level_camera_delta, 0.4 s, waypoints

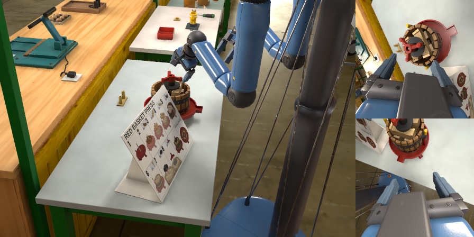R 237 723 1743, -51 84 -20, -37 0 93, 94. L 28 721 1568, -28 82 49, 53 56 -64, 94. Base. Camera 1761, 2 53 85, 100 -3 0

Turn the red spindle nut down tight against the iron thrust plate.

done
